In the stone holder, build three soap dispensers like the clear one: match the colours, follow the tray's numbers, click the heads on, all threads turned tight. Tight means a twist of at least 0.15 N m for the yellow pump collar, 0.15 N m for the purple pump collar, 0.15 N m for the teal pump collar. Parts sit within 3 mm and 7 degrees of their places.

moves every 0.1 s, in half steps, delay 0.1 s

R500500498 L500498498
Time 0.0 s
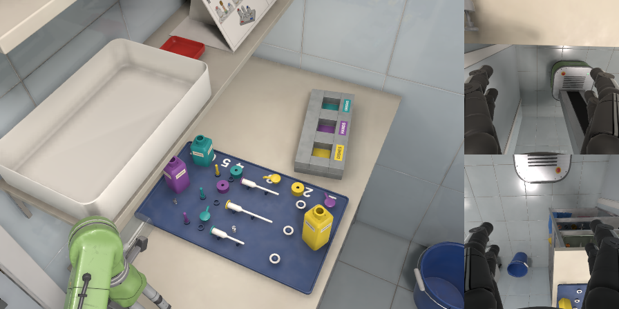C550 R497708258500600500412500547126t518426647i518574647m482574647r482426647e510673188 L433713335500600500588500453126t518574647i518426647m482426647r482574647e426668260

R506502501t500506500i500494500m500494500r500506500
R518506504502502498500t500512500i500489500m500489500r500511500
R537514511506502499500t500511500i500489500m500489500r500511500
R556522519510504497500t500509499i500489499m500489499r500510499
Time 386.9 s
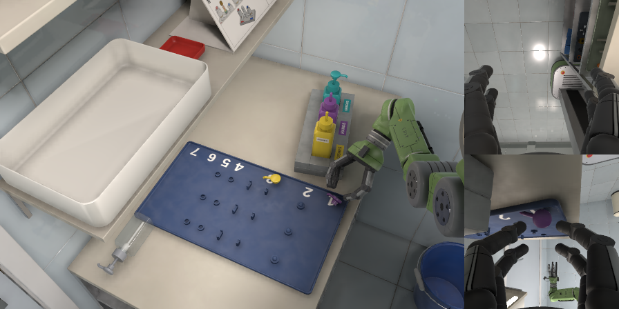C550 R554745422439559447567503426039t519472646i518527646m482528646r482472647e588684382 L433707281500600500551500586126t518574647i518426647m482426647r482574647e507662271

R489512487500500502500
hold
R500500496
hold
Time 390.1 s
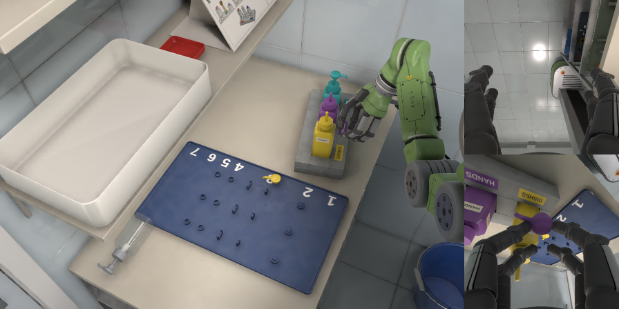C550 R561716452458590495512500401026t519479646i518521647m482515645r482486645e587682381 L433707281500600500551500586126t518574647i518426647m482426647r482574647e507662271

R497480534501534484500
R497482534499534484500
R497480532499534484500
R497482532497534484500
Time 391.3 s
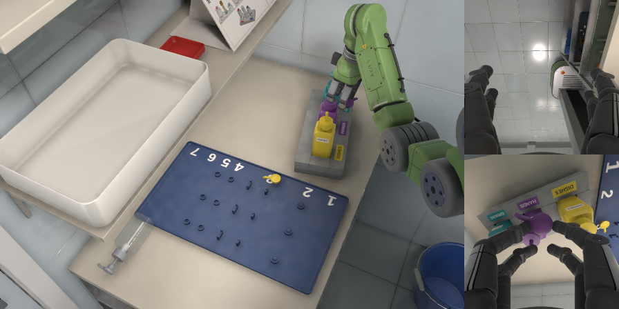C550 R558707473494600506440501420026t519479646i518521647m482515645r482486645e577674399 L433707281500600500551500586126t518574647i518426647m482426647r482574647e507662271

R489490527491536489500
R490490525491534491500
R490490525491534493500
R490492525491534493500
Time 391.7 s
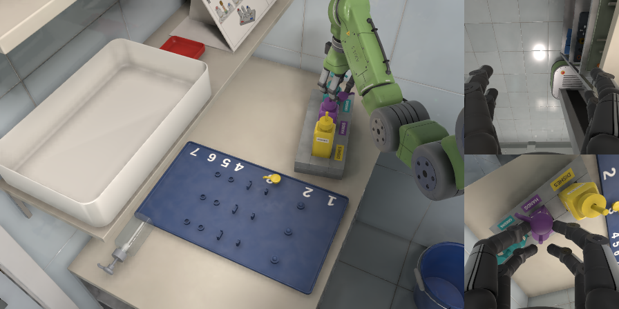C550 R556705479502600500422501438026t519479646i518521647m482515645r482486645e573668407 L433707281500600500551500586126t518574647i518426647m482426647r482574647e507662271

R492492525491536493500
R490492525491536493500
R490492523490534495500
R492492521490530497500
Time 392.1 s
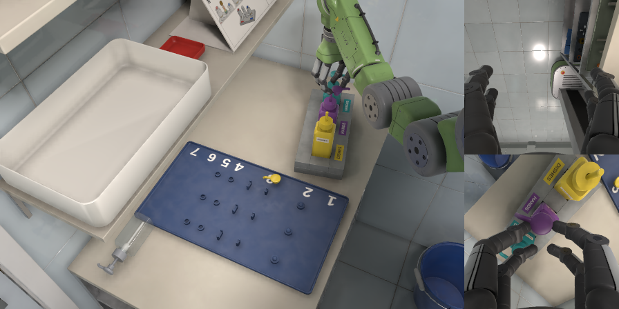C550 R553704485506599491408502461026t519479646i518521647m482515645r482486645e570660417 L433707281500600500551500586126t518574647i518426647m482426647r482574647e507662271

R495492516492526497500
R497494510496516500500
R498496502500506500500
R500496496
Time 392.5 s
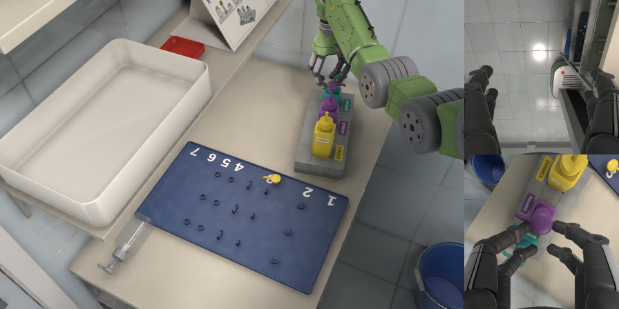C550 R552704489506599484403502476026t519479646i518521647m482515645r482486645e568652424 L433707282500600500551500586126t518574647i518426647m482426647r482574647e507662271

hold
hold
hold
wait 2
R501496494
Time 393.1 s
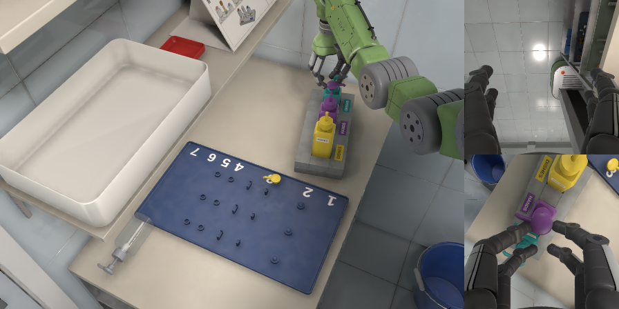C550 R552703489506599485403502476026t519479646i518521647m482515645r482486645e568652424 L433707281500600500551500586126t518574647i518426647m482426647r482574647e507662271

hold
hold
hold
R502508496
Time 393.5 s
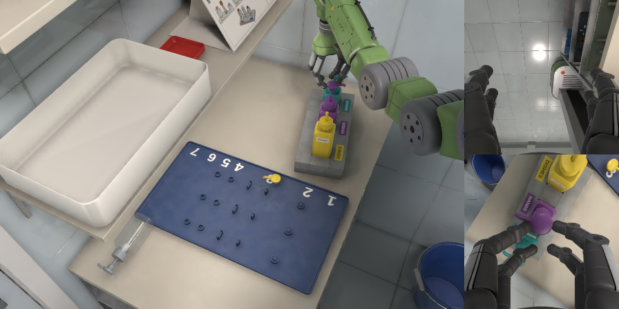C550 R552703488506599485403502475026t519479646i518521647m482515645r482486645e568652424 L433707281500600500551500586126t518574647i518426647m482426647r482574647e507662271

R502518496
R502520496
R500514496
R500506496
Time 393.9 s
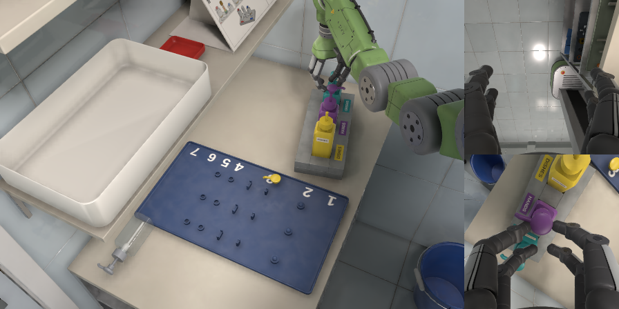C550 R552707488506599485403502475026t519479646i518521647m482515645r482486645e568654423 L433707281500600500551500586126t518574647i518426647m482426647r482574647e507662271

hold
hold
hold
hold
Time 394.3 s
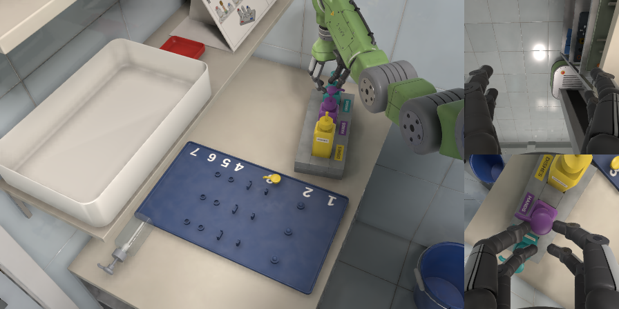C550 R552708488506599485403502475026t519479646i518521647m482515645r482486645e568654423 L433707281500600500551500586126t518574647i518426647m482426647r482574647e507662271

R500502496
R500506496t500503500i500496499
Rt500501500i500499500
Rt500499500i500501500m500501500r500499500
R502498496i500502500m500502500r500498500
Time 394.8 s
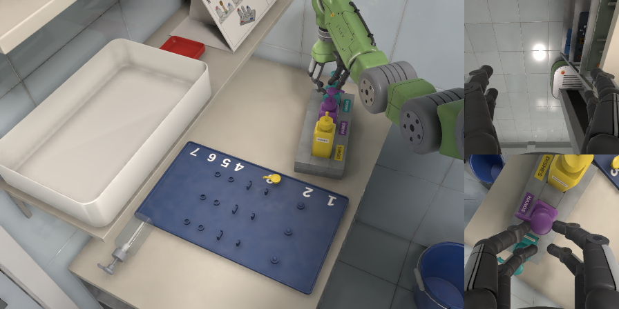C550 R552709488506599485403502475026t519479647i518521647m482515645r482486645e568654423 L433707281500600500551500586126t518574647i518426647m482426647r482574647e507662271

Rt500498500i500502500m500503500r500497500
Rt500497500i500503500m500503500r500497500
Rt500496500i500503500m500505501r500495501
Rt500498500i500502500m500506501r500492501
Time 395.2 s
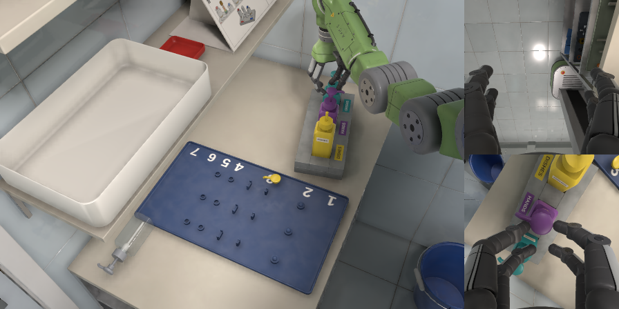C550 R552709488506599485403502475032t519476647i518524647m482518645r482483645e568655423 L433707281500600500551500586126t518574647i518426647m482426647r482574647e507662271

Rm500506501
hold
Rr500497501
hold
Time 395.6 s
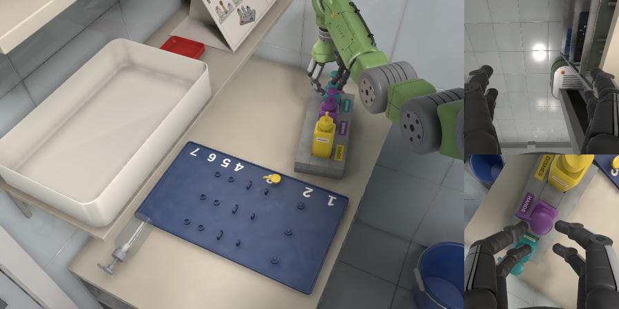C550 R552709488506599485403502475035t519475647i518526647m482524646r482475647e568655423 L433707281500600500551500586126t518574647i518426647m482426647r482574647e507662271

Rr500499500
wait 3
R500496498
R500484498
R500472500
R500468500
R500470500
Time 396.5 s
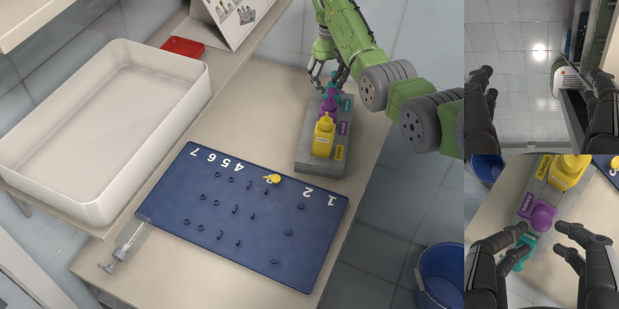C550 R552706489506599485403502475035t519475647i518526647m482524646r482475647e568653424 L433707281500600500551500586126t518574647i518426647m482426647r482574647e507662271

R500480498
hold
R501496494504492502500
R499498492508482503500
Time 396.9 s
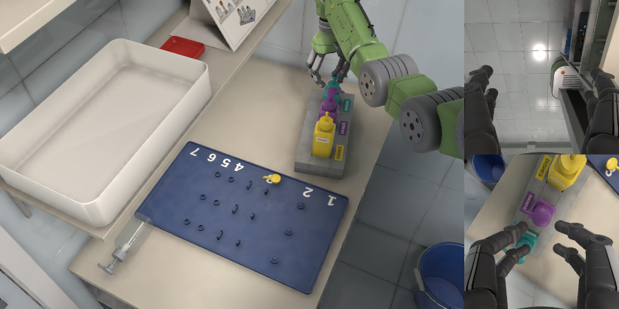C550 R551702489506599485403502476035t519475647i518526647m482524646r482475647e568651424 L433707281500600500551500586126t518574647i518426647m482426647r482574647e507662271

R499498490514474505500
R499496488515470507500
R501496486515466507500
R501496488515466509500
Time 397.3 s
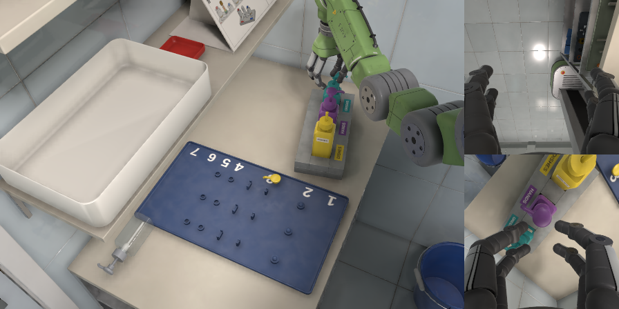C550 R551702488504600494409501459035t519475647i518526647m482524646r482475647e569658419 L433707281500600500551500586126t518574647i518426647m482426647r482574647e507662271

R499498490515466509500
R499498490515466511500
R499498490515466513500
R501498490513466513500
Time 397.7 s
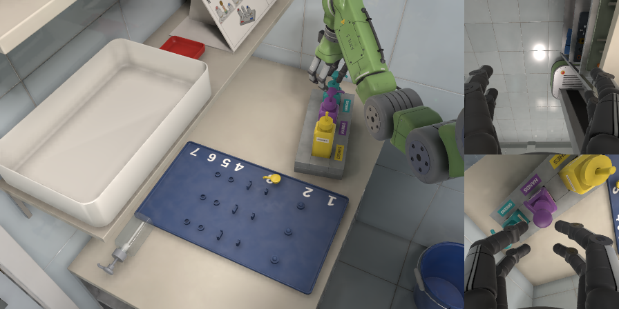C550 R550702487496600506422501437035t519475647i518526647m482524646r482475647e571665413 L433707281500600500550500586126t518574647i518426647m482426647r482574647e507662271

R501496490511466513500
R501496490511468513500
R501498490509472513500
R501498492507478511500
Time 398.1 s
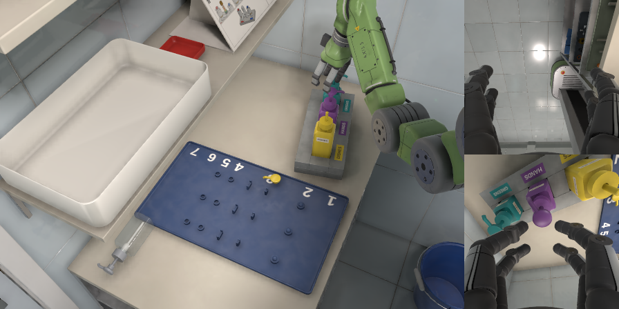C550 R550702485484598512440500420035t519475647i518526647m482524646r482475647e575670408 L433707281500600500551500586126t518574647i518426647m482426647r482574647e507662271

R500498496503488506500
hold
hold
hold
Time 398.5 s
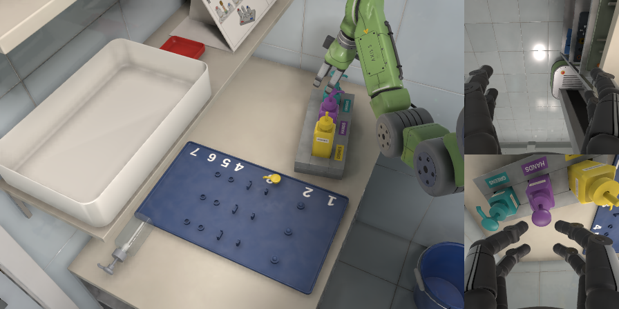C550 R550702485478597513449500414035t519475647i518526647m482524646r482475647e577672407 L433707281500600500551500586126t518574647i518426647m482426647r482574647e507662271

R502502496
R502506496t500503500i500496500m500498501r500503500
R502506496t500505500i500494500m500496501r500505500
Rt500505500m500495500
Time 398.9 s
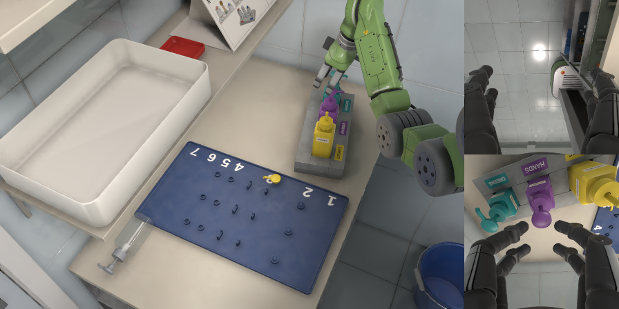C550 R550703485478597513448500414029t519477647i518523647m482523647r482477647e577673406 L433707281500600500551500586126t518574647i518426647m482426647r482574647e507662271

Rt500505500i500494500m500494500r500505500
Rt500505500i500494500m500494500r500505500
Rt500505500i500494500m500495500r500505500
Rt500505500i500494500m500494500r500505500
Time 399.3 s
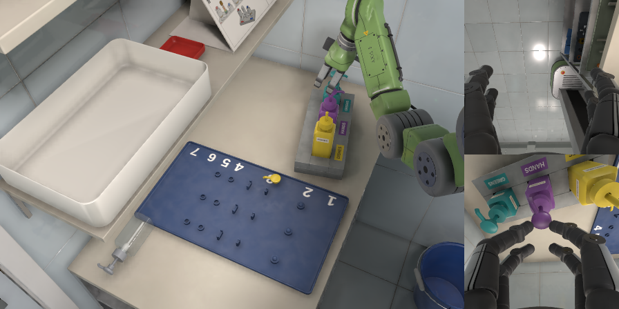C550 R550703485478597513448500414018t519483647i518517647m482517647r482482647e577673406 L433707281500600500551500586126t518574647i518426647m482426647r482574647e507662271

Rt500505500i500494500m500494500r500505500
Rt500505500i500494500m500494500r500505500
Rt500505500i500494500m500494500r500505500
Rt500505500i500494500m500494500r500505500
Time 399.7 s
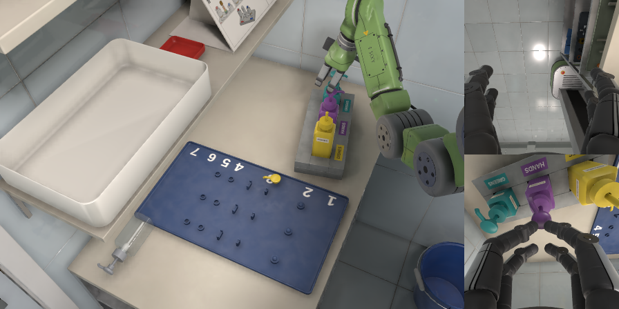C550 R550703485478597513448500414005t519489647i518510647m482511647r482488647e577673406 L433707281500600500551500586126t518574647i518426647m482426647r482574647e507662271

Rt500505500i500495500m500494500r500505500
Rt500504500r500505500
R500504498t500501500i500497499m500498499r500501500
R500510498t500505498i500492497m500493497r500506498
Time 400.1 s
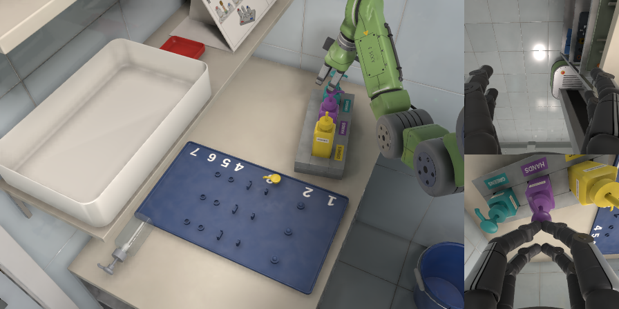C550 R550703485478597513448500414000t519493647i518507648m482506648r482492647e577673406 L433707281500600500551500586126t518574647i518426647m482426647r482574647e507662271

R500518498t500510495i500486493m500486493r500513494
R500524500t500521489i500471483m500472483r500528484
R500528500t500530481i500460470m500461470r500539471
R500530500t500530481i500460470m500461470r500539471
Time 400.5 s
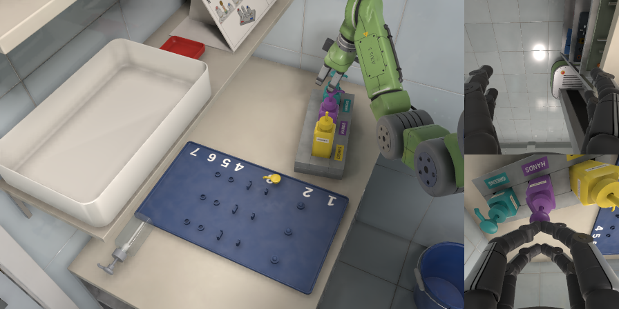C550 R550704485478597515448501414000t519495646i518504646m482504646r482494646e577673407 L433707281500600500551500586126t518574647i518426647m482426647r482574647e507662271

R500524498t500529481
R500512496i500461471
R502500496
R502494496t500528482i500462472m500462471r500538472
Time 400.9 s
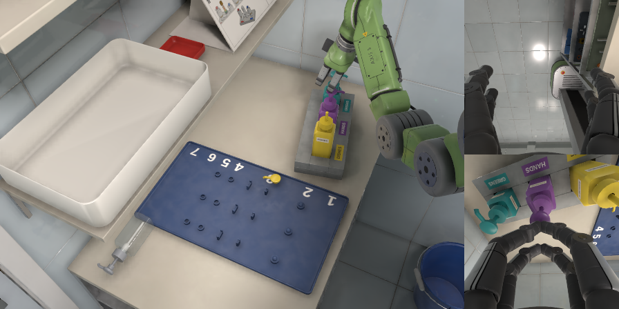C550 R550704485479597514448501414000t519495646i518504646m482503646r482494646e576673407 L433707281500600500551500586126t518574647i518426647m482426647r482574647e507662271

R502492496t500518488i500473482m500474481r500527482
Rt500497498i500499496m500500496r500502496
Rt500482500i500519500m500520500r500483500
Rt500481501i500521501m500521501r500481501
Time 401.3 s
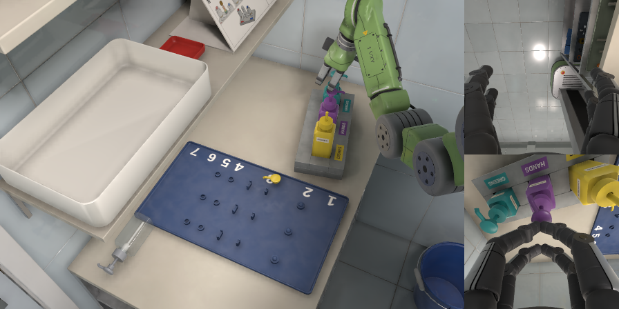C550 R550703485478597513448500414000t519492645i518505644m482505645r482493645e577673407 L433707281500600500550500586126t518574647i518426647m482426647r482574647e507662271

hold
Rm500509501
hold
hold
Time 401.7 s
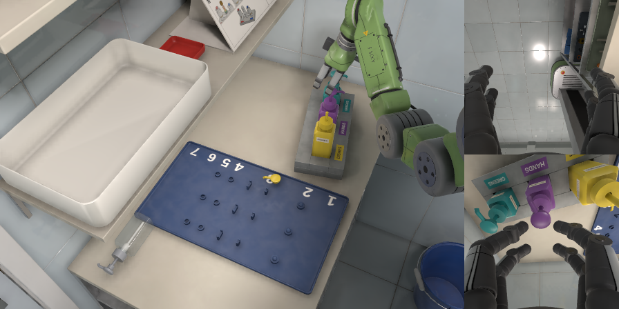C550 R550703485478597513448500414033t519475647i518524646m482525646r482476646e577673407 L433707281500600500550500586126t518574647i518426647m482426647r482574647e507662271

R502506496
R502512496
R502516496
R500516498
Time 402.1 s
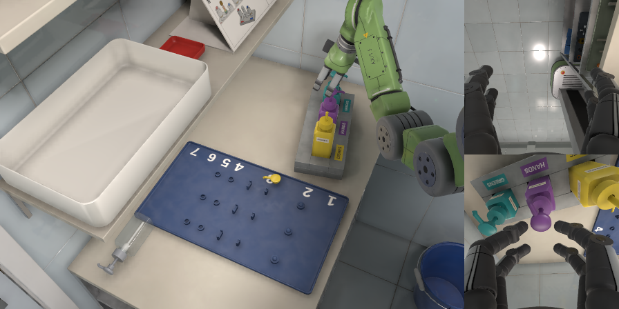C550 R550705485478597513448500414034t519474647i518525646m482525646r482475646e577673406 L433707281500600500551500586126t518574647i518426647m482426647r482574647e507662271

hold
hold
hold
R502498496t500505500i500496500m500495500r500504500
hold
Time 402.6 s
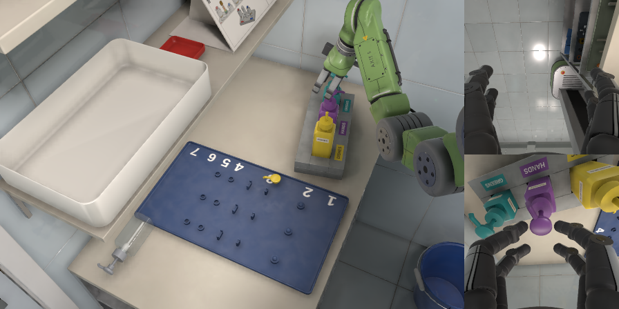C550 R550707485478597513449500414034t519474647i518525646m482525646r482475646e577674406 L433707281500600500551500586126t518574647i518426647m482426647r482574647e507662271

Rt500505500r500504500
Rt500501500i500499500m500499500r500501500
Rt500511496i500484495m500485495r500515495
Rt500521490i500470486m500471486r500529486
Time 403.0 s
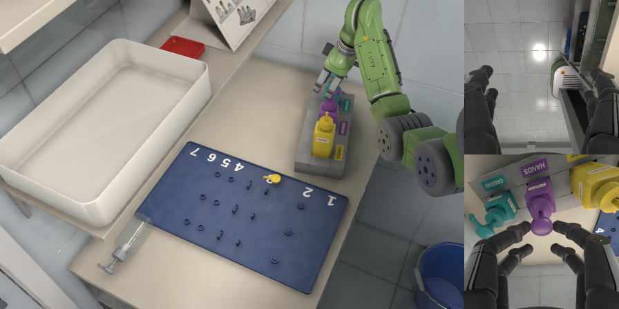C550 R550707485478597513448500414027t519479647i518522646m482521646r482479646e577674405 L433707281500600500551500586126t518574647i518426647m482426647r482574647e507662271

Rt500524489i500466483m500469484r500531484
R500494498t500520491i500471486m500484492r500516492
Rt500519493i500473489m500490496r500510496
Rt500516494i500477491m500493498r500507498
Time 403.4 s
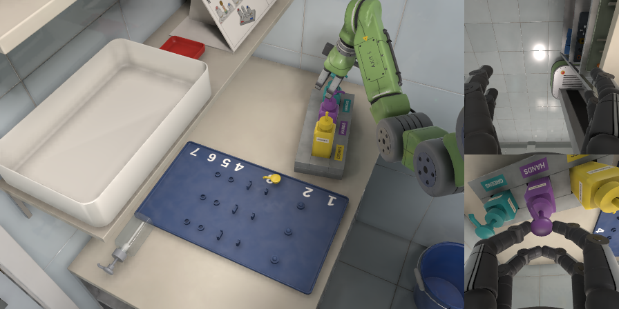C550 R550707485478597513448500414023t519481646i518520646m482505640r482495640e577674406 L433707281500600500551500586126t518574647i518426647m482426647r482574647e507662271

Rt500514495i500479493m500495499r500505499
Rt500512496i500482494m500498500r500502500
Rt500510497i500486495m500501500r500499500
R502496498500502500500t500507498i500490497m500504502r500496502
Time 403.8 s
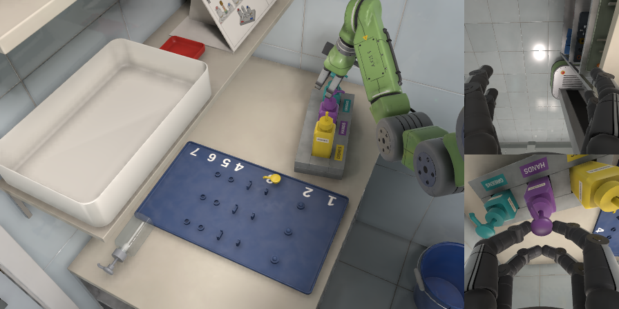C550 R550707485478597513448500414024t519481646i518521646m482506642r482494642e577674406 L433707281500600500551500586126t518574647i518426647m482426647r482574647e507662271

R502498498500510500500t500505498i500492498m500506502r500494502
R502500498500518500500t500504499i500494499m500507503r500493503
R502502498500520500500i500495499m500506502r500494502
R502500498500518500500t500503499i500497499m500502500r500498500
